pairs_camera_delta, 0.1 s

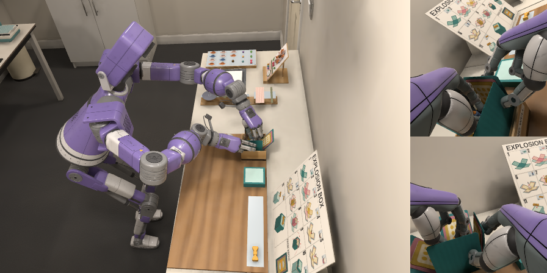R 162 28 1604, 57 10 81, 76 30 -57, 46, tips 20 44 122, 23 104 125, 6 106 125, -10 40 66. L 205 3 1625, 14 74 66, -59 -47 65, 11, tips 16 -41 124, 20 -67 126, 4 -65 125, -10 -40 66. Base. Camera 1269, -10 -70 -71

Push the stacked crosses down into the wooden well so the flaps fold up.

R: position x=+1 y=+1 z=-1 rotation rx=+0.1 ry=+0.1 rz=+0.1 grip=+13 thumb thumb_x=-4 thumb_y=-14 thumb_z=+1 index index_x=+1 index_y=+4 index_z=-2 middle middle_x=+0 middle_y=+0 middle_z=+0 ring ring_x=+0 ring_y=+0 ring_z=+0 | L: position x=+0 y=+1 z=+2 rotation rx=+0.2 ry=-0.2 rz=+0.0 grip=-2 thumb thumb_x=+1 thumb_y=+1 thumb_z=+0 index index_x=+2 index_y=+1 index_z=+0 middle middle_x=+1 middle_y=+4 middle_z=+0 ring ring_x=+0 ring_y=+0 ring_z=+0 | base forward=+0 left=+0 turn_left=+0.0
